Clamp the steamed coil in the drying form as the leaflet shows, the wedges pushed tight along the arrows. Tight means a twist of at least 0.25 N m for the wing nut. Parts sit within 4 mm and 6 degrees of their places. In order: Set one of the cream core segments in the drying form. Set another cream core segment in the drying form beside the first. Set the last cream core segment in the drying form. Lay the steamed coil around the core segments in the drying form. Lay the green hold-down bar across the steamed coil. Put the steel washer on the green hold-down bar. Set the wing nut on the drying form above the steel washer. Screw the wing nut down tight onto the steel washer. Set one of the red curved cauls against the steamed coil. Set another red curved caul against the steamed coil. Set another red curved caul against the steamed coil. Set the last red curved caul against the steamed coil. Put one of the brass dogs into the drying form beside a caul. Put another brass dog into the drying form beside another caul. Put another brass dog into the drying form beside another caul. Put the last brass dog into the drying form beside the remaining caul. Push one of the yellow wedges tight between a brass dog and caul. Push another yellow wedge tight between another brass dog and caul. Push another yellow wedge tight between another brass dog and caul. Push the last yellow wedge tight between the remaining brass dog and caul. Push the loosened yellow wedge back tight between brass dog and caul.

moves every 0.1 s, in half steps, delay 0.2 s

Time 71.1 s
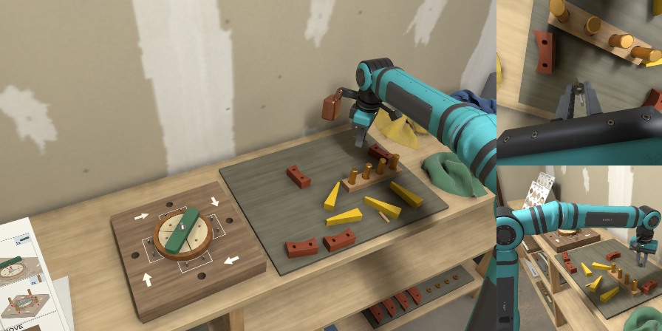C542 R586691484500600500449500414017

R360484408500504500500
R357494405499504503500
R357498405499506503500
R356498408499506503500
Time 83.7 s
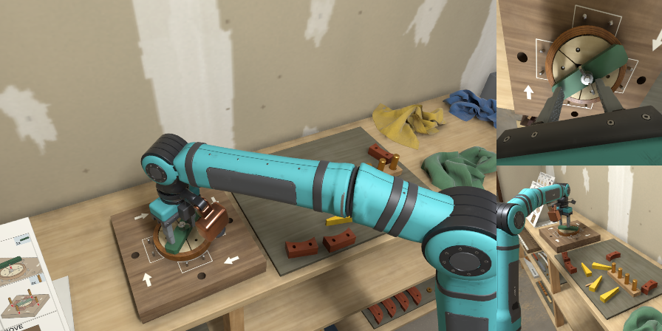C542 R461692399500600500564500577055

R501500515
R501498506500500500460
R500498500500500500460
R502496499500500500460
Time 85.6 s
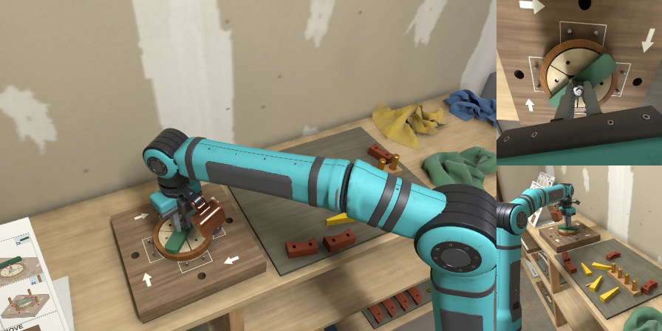C542 R460692404500600500577500564017

R502496499500612500500
R502496499500612500500
R502496499500612500500
R502496499500612500500
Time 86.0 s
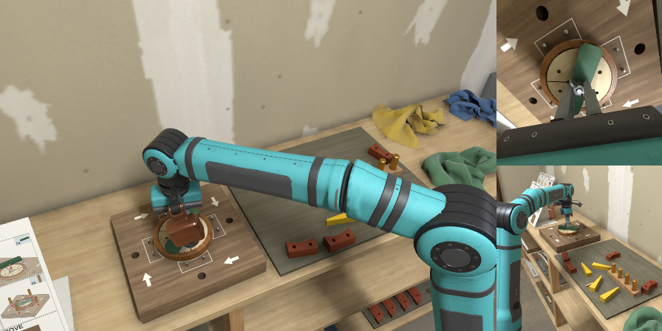C542 R461692404500600500599500511016

R502496499501614502500
R502496499501614502500
R502496499503614501500
R502496499502612499500
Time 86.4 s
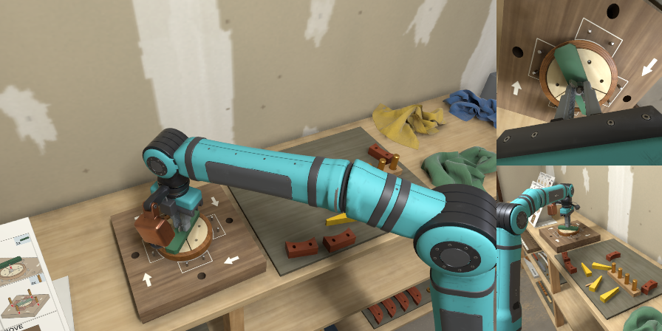C542 R461692404500600500586500448016

R502496499500612500500
R502496499501612502500
R502496499501614502500
R502496499501614502500
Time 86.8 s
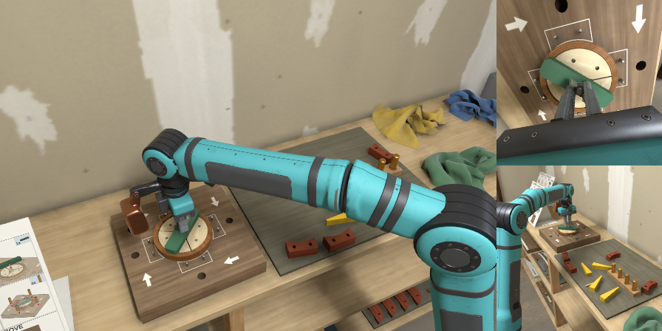C542 R461692404500600500544500410016

R502496499501612502500
R502496499500612500500
R502496499500610500500
R502496499500600500500
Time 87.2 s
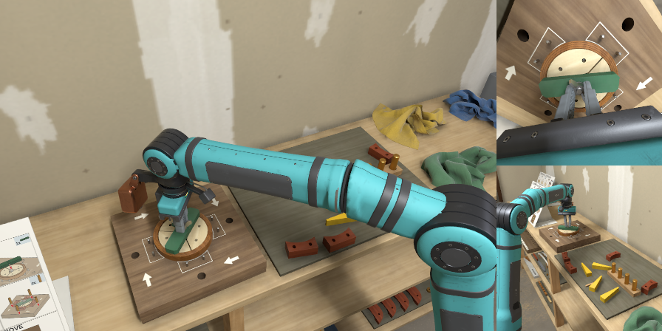C542 R461692404500600500472500404016

R502496499502586499500
R502496499502562499500
R502496499502542499500
R502496499500522500500
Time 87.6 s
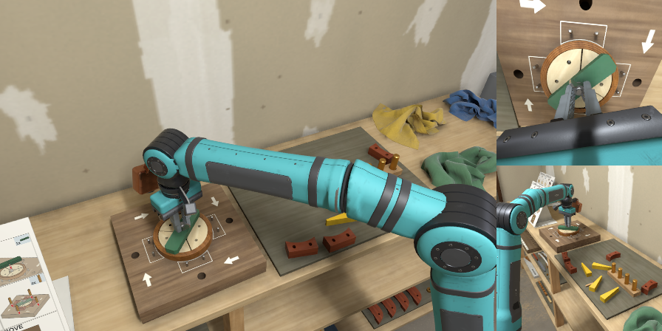C542 R461692404500600500423500436016

hold
R502496499501504502500
hold
hold
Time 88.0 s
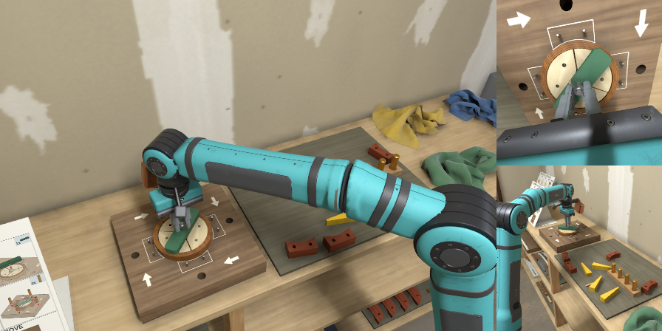C542 R461692404500600500413500451016

hold
R502496499500510500500
R502496499500522500500
R502496499500542500500
R502496499500556500500
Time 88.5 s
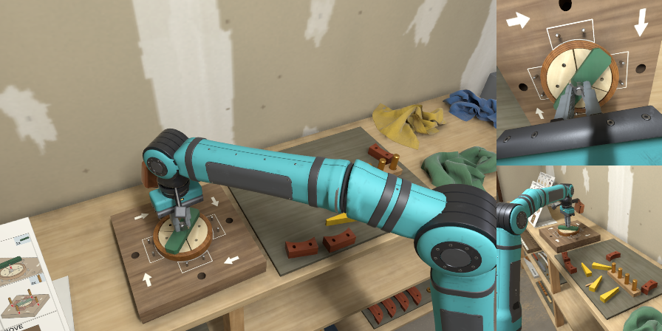C542 R461692404500600500412500452016

R502496499500556500500
R502496499500546500500
R502496499502528499500
hold
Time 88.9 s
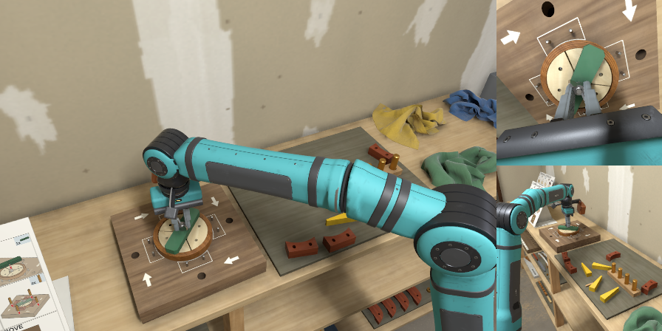C542 R460692404500600500403500476017

hold
hold
R504496498500504500539
hold
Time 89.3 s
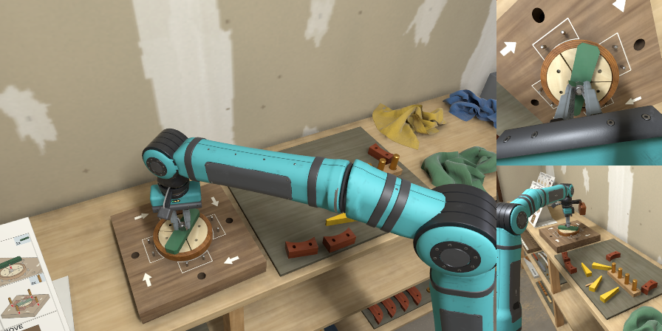C542 R460692404500600500401500487017

hold
R502496499
R501494497
R501486497
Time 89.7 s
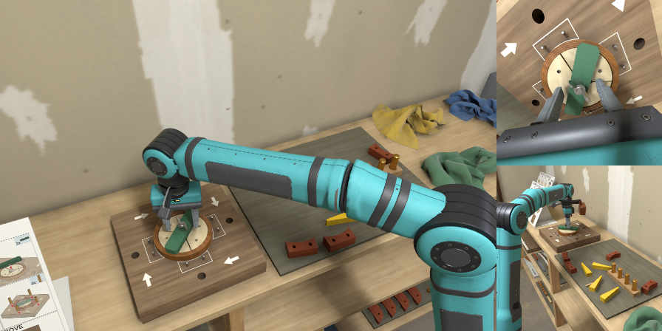C542 R461692404500600500401500488056

R504474498
R510456497
R521444498
R545448495
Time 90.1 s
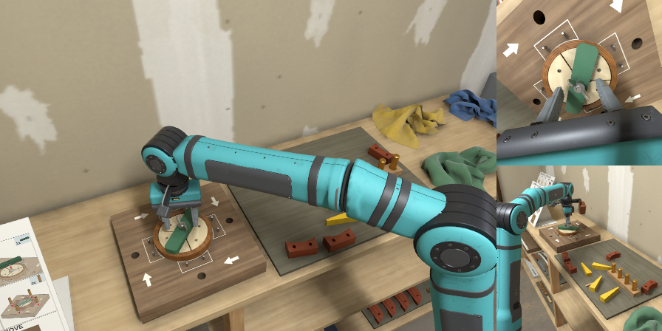C542 R461690404500600500401500489056

R571462493501498502530
R605480489
R632490486500496500500
R654496484500496500500
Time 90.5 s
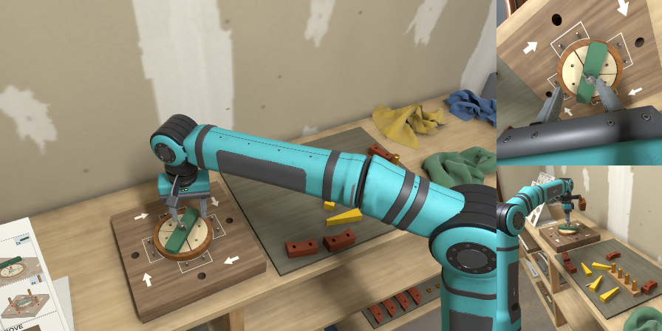C542 R468683404500600500401500488068

R664500483500496500500
R671510482500496500500
R672526484
R667548484500496500500
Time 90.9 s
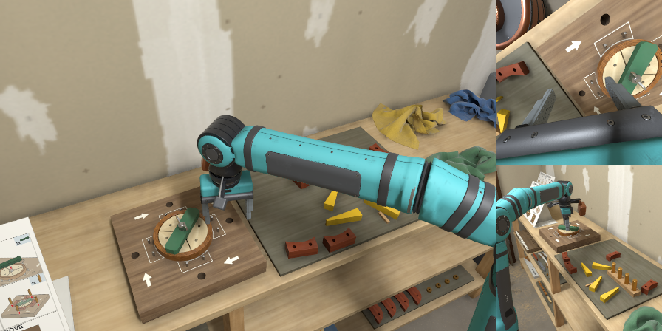C542 R489683402500600500401500486086

R660566483
R641570486
R619564486501498497500
R585544490
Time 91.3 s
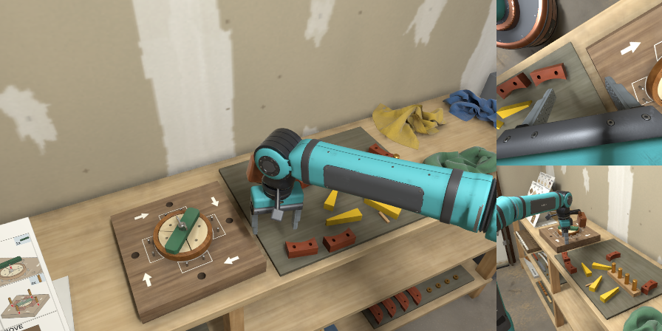C542 R517689400499600500401499484086

R557526493
R529508496
hold
hold
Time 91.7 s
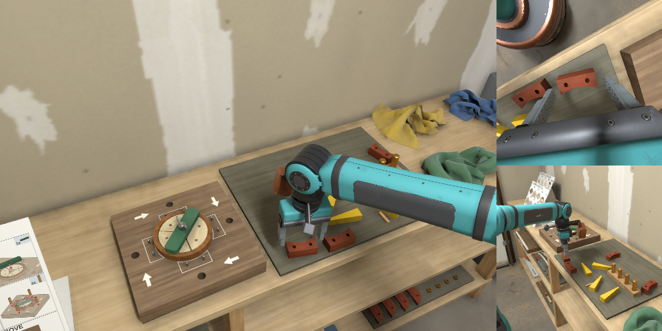C542 R534699398500600500401500483086

hold
R502504499500498500500
R502514499
R502528499
R501538497
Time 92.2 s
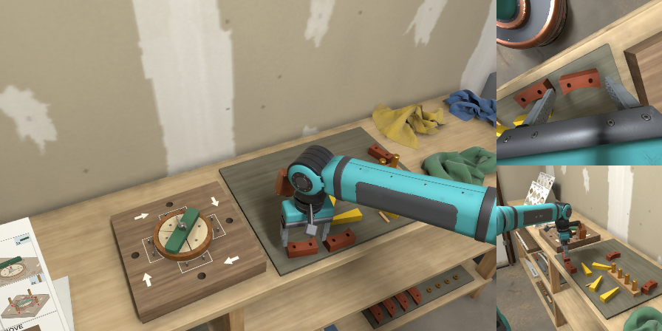C542 R535699398500600500401500483086

R501538497
R499528498
R502516499
R502506499
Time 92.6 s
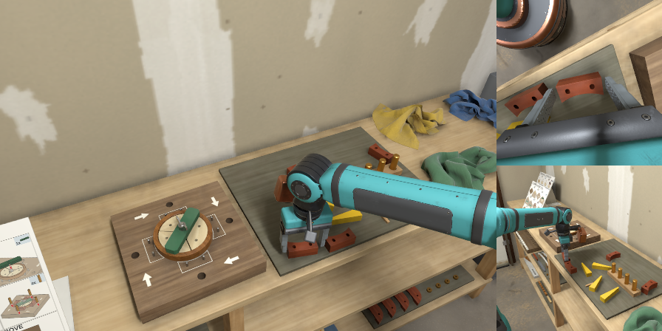C542 R535705398500600500402500482086

hold
hold
R501498497501500502460
R502498499501500502460
R502498499500500500460
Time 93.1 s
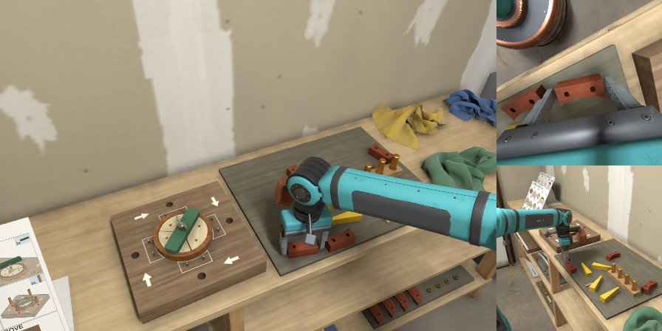C542 R535707398500600500402500482086

R502498499500500500490
R501498497500500500490
R501498497500500500490
hold
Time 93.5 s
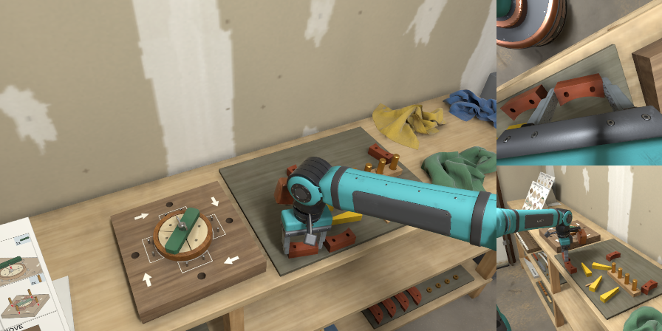C542 R535707398500600500402500482075

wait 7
R502488499
R500472500
R496444497
R491420496
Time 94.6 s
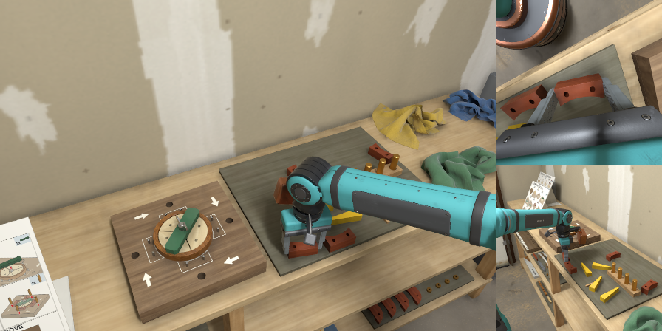C542 R535706398500600500402500482074

R470398491500496500500
R446388487500492500500
R409394480500488500500
R381408474500486500500
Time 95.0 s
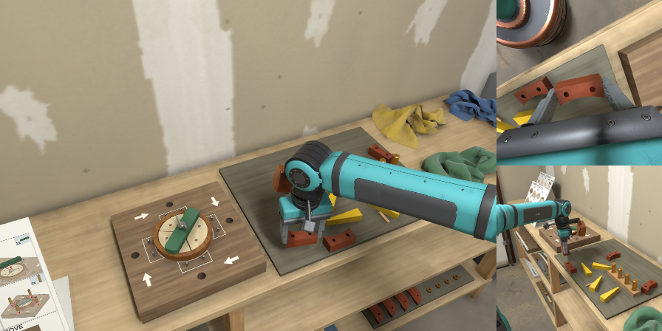C542 R532693397500600500402500482074

R353436468500484500500
R338462464500480500500
R328482463498480501500
R328494463498480501500
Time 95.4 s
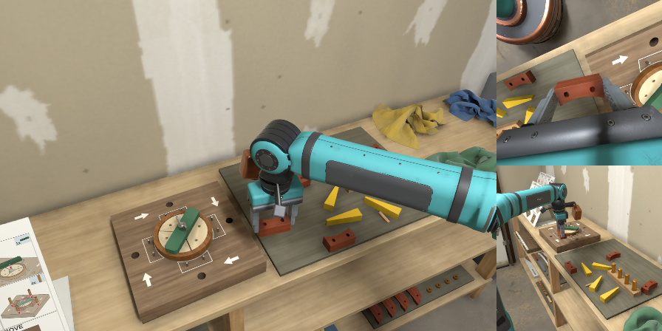C542 R512679393501600501404501474074

R339498464499482503500
R359502467499482503500
R387512473501486502500
R417528480501490502500
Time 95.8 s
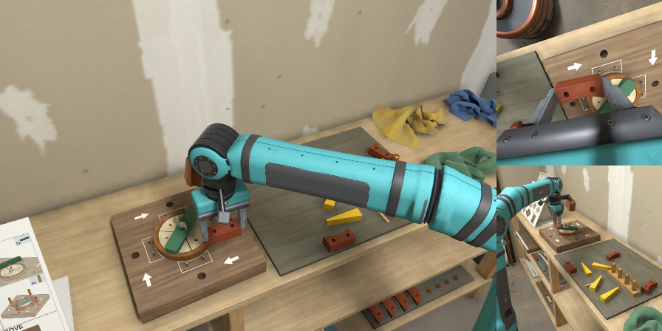C542 R484678388501600500407501463074

R451548487
R477560494
R492556497498498501500
R499544498
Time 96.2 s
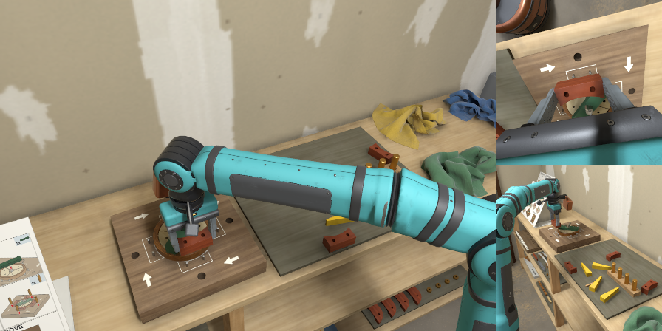C542 R471683384500600501410500457074

hold
R504508498
hold
hold
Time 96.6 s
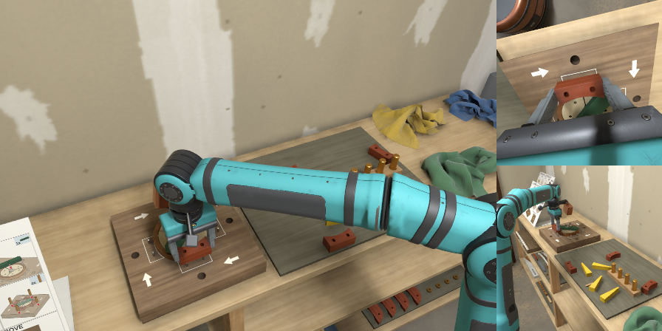C542 R470691384500600500410500457074

hold
R502502499
R502506499
R502512499
R500516500
R500520500
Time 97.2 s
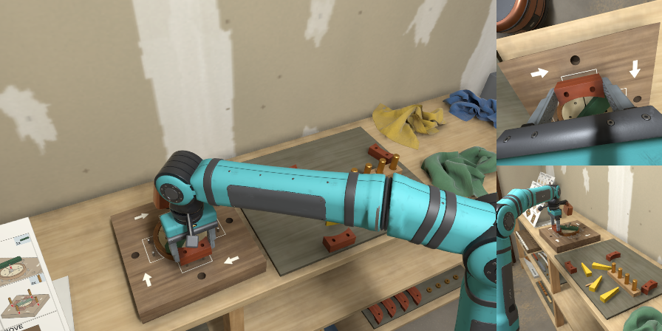C542 R470691384500600500410500457074

R500522500
R501522502
R501520502
R501516502
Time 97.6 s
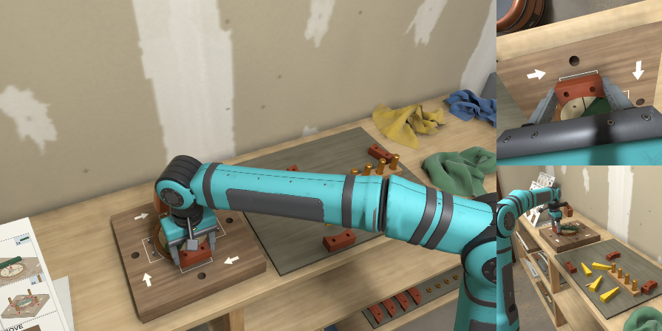C542 R470695385500600500410500457074

R502512499
hold
hold
R502500499
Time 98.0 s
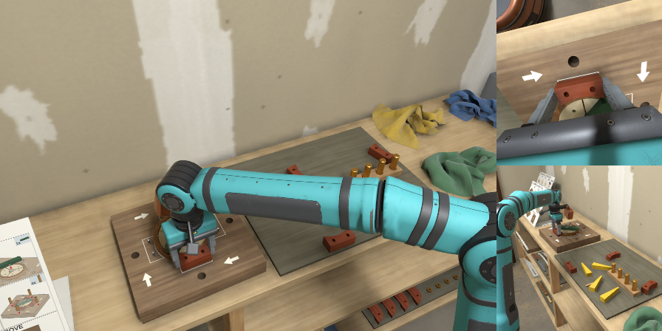C542 R470698385500600500410500457074

hold
R502498499
hold
R502498499500500500510
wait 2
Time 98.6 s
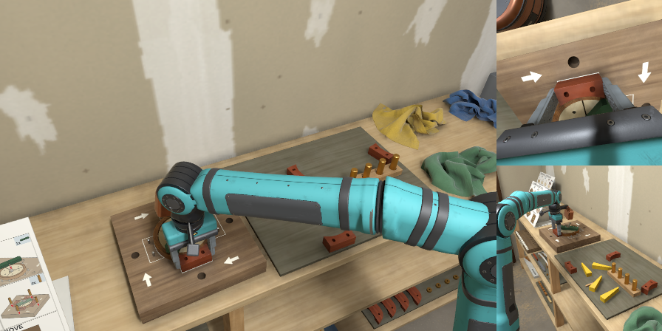C542 R470699385500600500410500457074

hold
R503492496
R503482496
R503462496
R502438499
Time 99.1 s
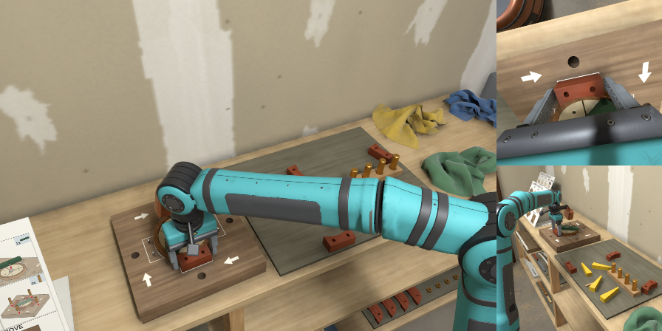C542 R470699385500600500410500457084

R506422503501502502500
R513420511501508502500
R528436528500516500500
R546460546500526500500
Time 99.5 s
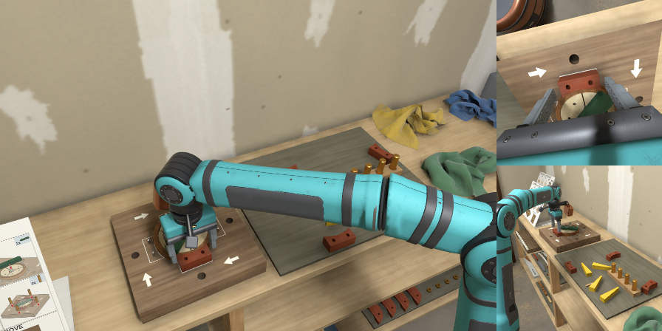C542 R470691385500600500410500457084

R565480570500538500500
R585490591502550499500
R599494609502560499500
R609496619502566499500
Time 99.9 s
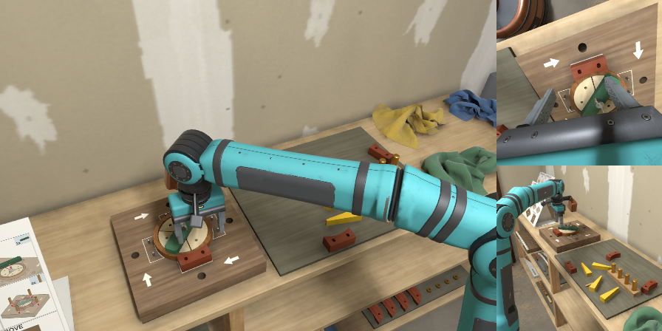C542 R476683392499600500405499469084

R612498622500568500500
R613498624500570500500
R614498626500570500500
R614498626502570499500
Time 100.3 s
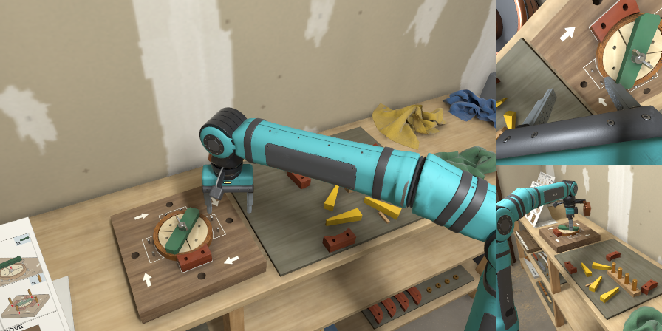C542 R492683411499600500400500504084

R614506626501570497500
R614518626501570497500
R613540624501568497500
R611562623502566499500
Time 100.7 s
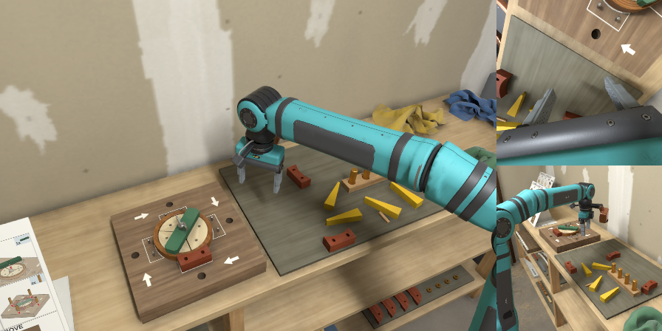C542 R511683432499600500410499544084

R602572610502560499500
R587570595502552499500
R566552572502540499500
R546534550502528499500
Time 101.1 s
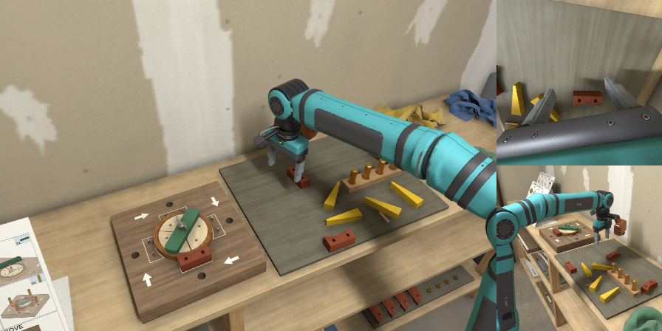C542 R529691453499600499433500574084

R529516530502516499500
R516504514502508499500
hold
hold
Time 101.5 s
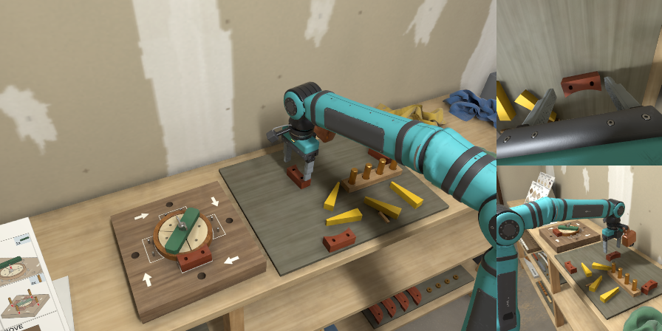C542 R537698462499600500448500585084

hold
R501504497
R502514499
R502528499
R502538499
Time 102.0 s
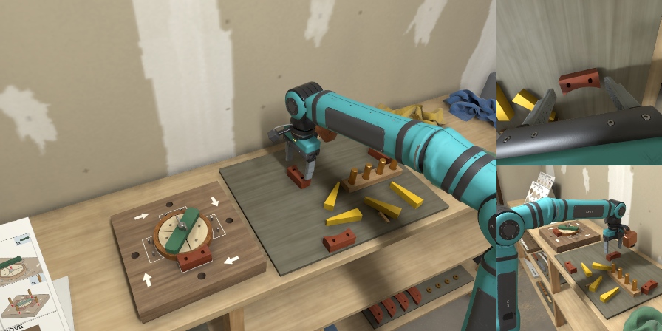C542 R538699464500600500450500587084

R502536499
R501528497
R501514497
hold
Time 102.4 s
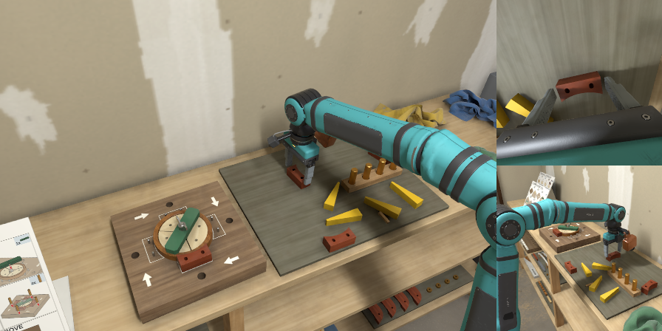C542 R538705464500600500450500587084

hold
R502498499500498500460
R502498499500498500460
R502498499500500500460
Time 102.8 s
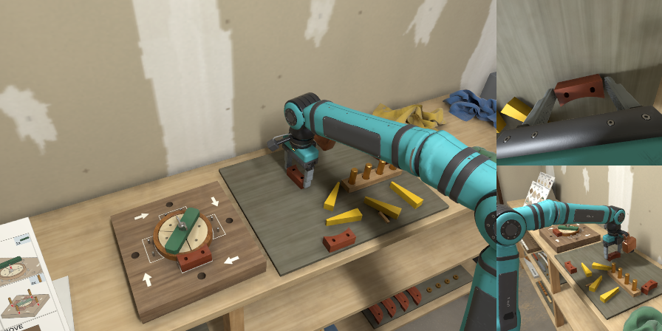C542 R538707464500600500450500587084

R502498499500500500490
R502498499500500500490
R502498499500500500490
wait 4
R504486498
R504472498
R500446496
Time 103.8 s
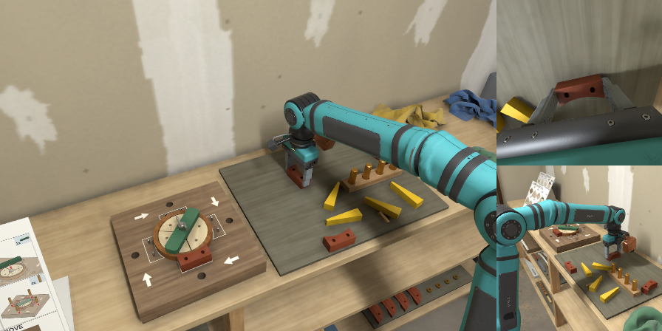C542 R538707464500600500449500586074

R494422492
R479400481
R459390469
R431394450500502500500
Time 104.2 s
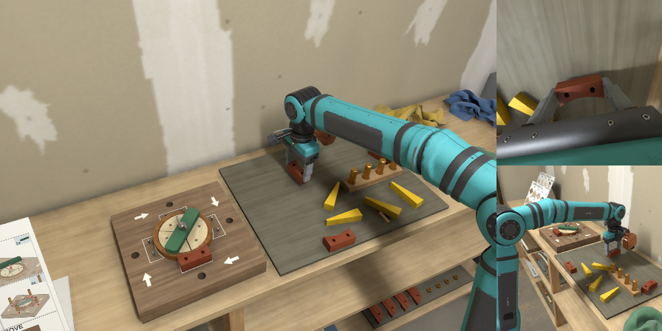C542 R538700463500600500450500586074

R407406433
R385432417500504500500
R373456406
R364478402499504503500
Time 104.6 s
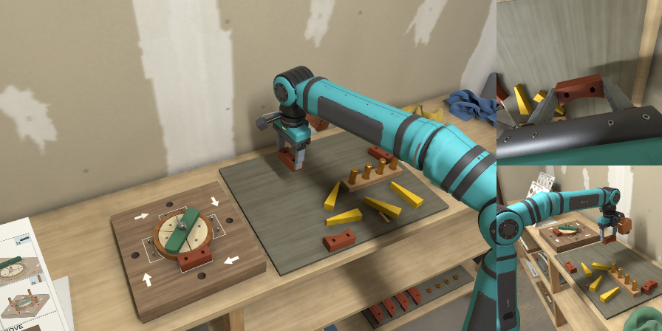C542 R528683457501600500450500587074

R360490399
R360496399499504503500
R359498397
R357500398498504501500
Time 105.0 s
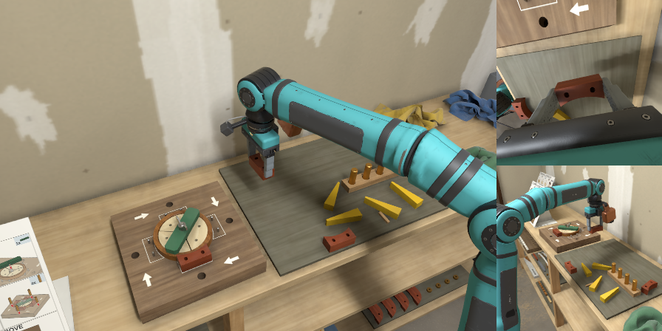C542 R506678441500600501452500588074

R358498400
R358500400498504501500
R360498399
R359498397499504503500
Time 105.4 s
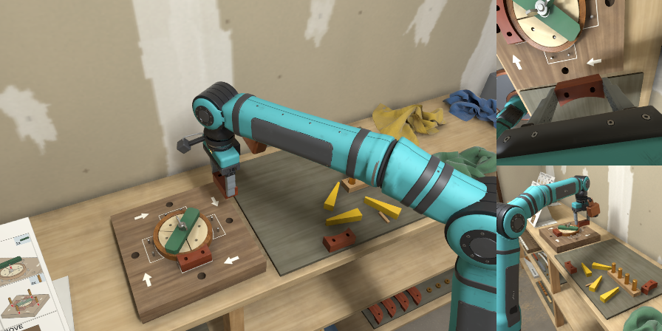C542 R483678425501600501454500589074

R361500401
R372500409499504503500
R389504420
R414516438
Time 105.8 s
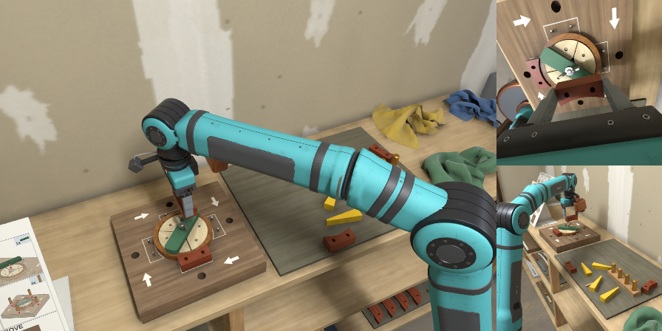C542 R459678408500600501456500590074

R439530455
R463548472
R484560486500502500500
R496554493
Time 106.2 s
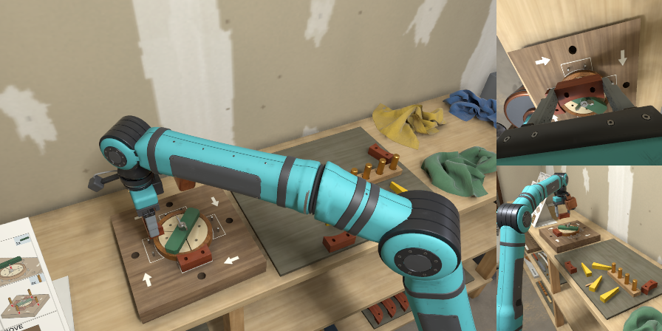C542 R443680396500600500456500590074

R501540497
hold
hold
R502500499
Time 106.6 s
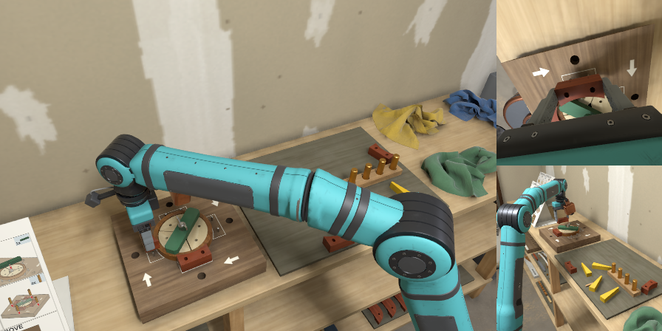C542 R440689395500600500457500590074

hold
hold
R504502498
R505506497
R505512497
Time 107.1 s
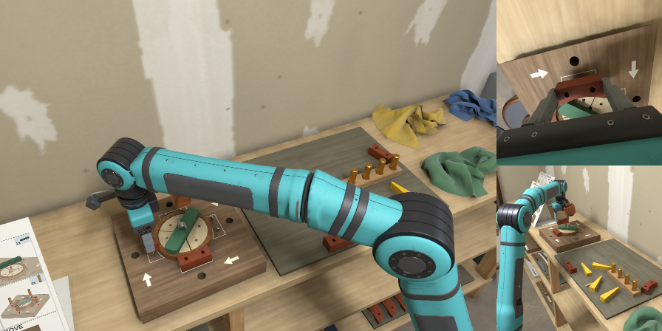C542 R440691395500600500457500590074

R504516498
R504518498
R504520500
R506520499
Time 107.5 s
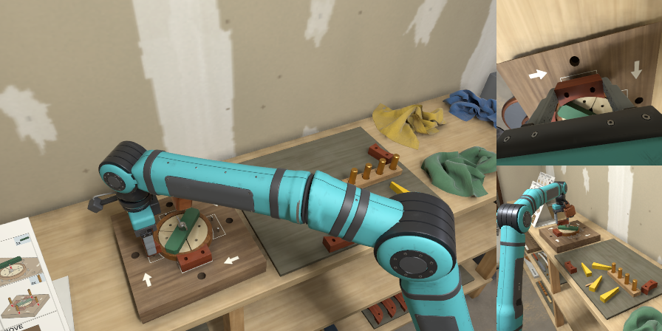C542 R441693395500600500457500590074

R504520500
R504518500
R504514498
R504508498
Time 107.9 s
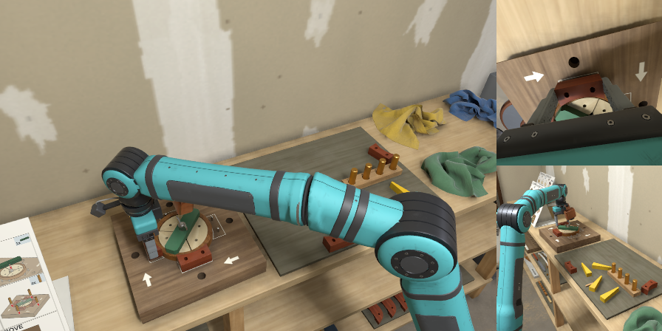C542 R441697395500600500457500590074

hold
hold
R504500498500500500510
hold
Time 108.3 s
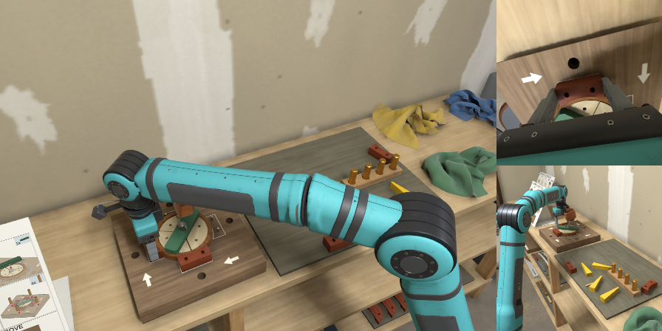C542 R441699395500600500457500590074

hold
hold
R502494499
R502486499
R502472499
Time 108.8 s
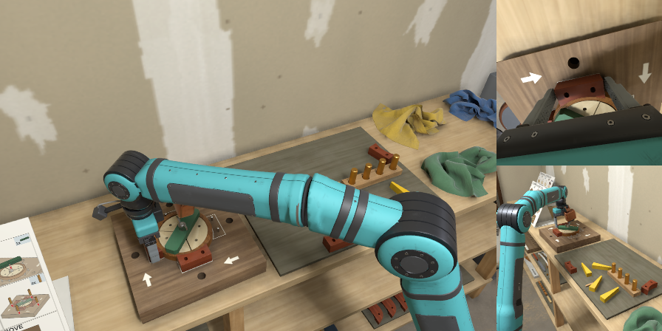C542 R441699395500600500457500590084

R504448498
R505428497
R512420498500496500500
R529426499500490500500
